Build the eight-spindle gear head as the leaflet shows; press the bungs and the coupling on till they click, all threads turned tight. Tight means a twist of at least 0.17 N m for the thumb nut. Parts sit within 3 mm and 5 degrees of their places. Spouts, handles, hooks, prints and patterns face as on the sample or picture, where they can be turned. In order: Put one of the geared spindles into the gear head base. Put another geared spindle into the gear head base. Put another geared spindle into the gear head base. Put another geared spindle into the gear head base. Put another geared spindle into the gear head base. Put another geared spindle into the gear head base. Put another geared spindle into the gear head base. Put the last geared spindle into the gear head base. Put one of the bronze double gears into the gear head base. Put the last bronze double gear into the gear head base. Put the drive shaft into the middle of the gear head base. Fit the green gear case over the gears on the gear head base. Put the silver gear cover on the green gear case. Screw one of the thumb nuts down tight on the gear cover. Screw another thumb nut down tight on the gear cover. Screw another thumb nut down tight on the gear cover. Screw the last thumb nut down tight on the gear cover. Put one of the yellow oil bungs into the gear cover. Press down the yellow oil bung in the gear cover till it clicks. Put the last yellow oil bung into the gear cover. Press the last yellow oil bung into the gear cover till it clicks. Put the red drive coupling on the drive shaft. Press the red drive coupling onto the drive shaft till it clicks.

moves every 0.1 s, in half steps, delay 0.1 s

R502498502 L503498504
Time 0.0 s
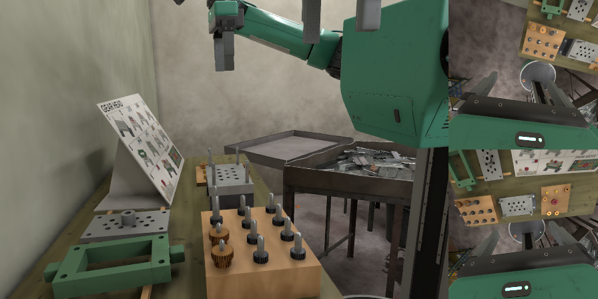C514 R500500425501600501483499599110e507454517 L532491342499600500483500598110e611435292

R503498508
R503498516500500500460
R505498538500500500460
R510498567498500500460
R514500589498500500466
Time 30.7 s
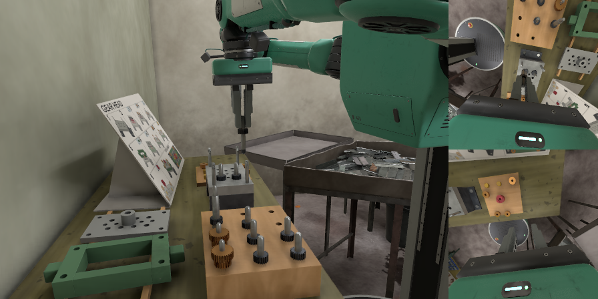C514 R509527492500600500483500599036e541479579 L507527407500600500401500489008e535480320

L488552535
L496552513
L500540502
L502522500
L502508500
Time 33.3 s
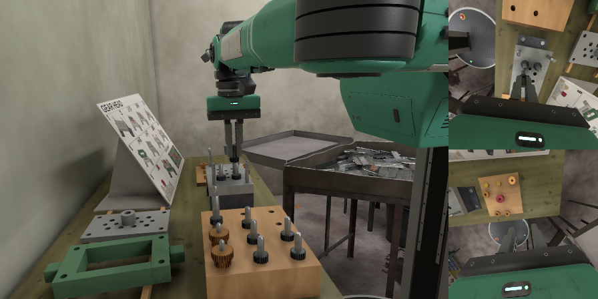C514 R509527492500600500483500599036e541479579 L504545414500600501401500489008e531489324

L502502502
hold
L502498500
L502498498
hold
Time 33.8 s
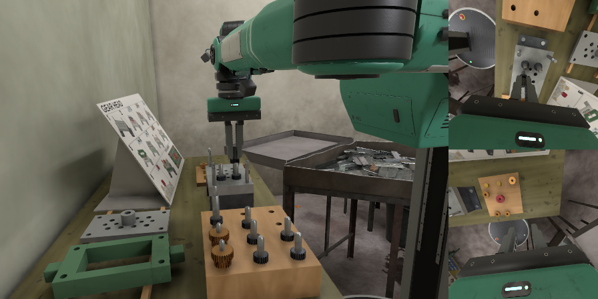C514 R509527492500600500483500599036e541479579 L504545414500600500401500489008e531489325

hold
hold
L502506498
L502516498
L502526500
L502530500
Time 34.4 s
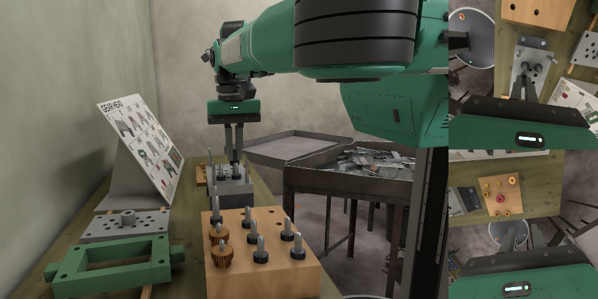C514 R509527492500600500483500599036e541479579 L504548414500600501401500489008e531491325

L504524497
L504514497
L502504500
L502500500500500500514
hold
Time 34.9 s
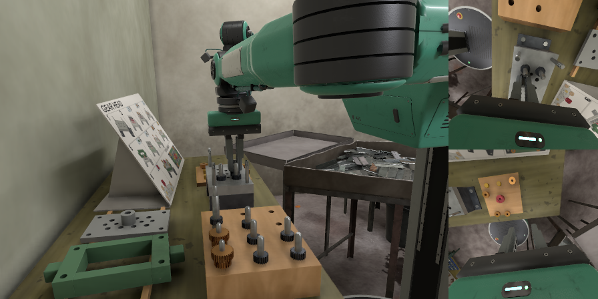C514 R509527492500600500483500599036e541479579 L504553414500600500401500489019e531493325

hold
hold
L502496498
L502486500
L504472497
L503454495
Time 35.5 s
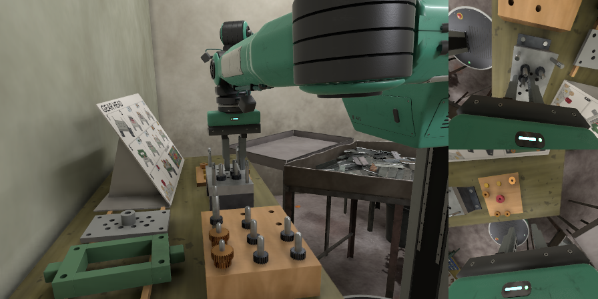C514 R509527492500600500483500599036e541479579 L504550414500600501401500489022e531492325

L504444487
L506454464
L508476440
L509490415e545494435
L509496399e559494422
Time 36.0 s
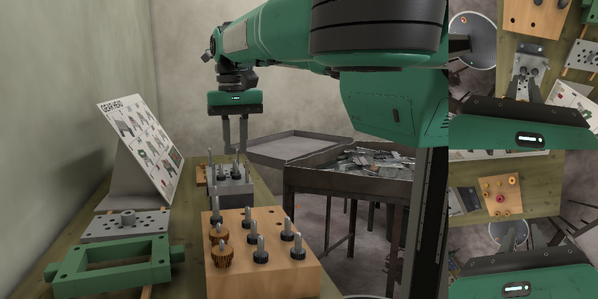C514 R509527492500600500483500599036e541479579 L505541401500600500401500489022e538487314

L512498394
L512502396
L511512399
L510526405
L508548428
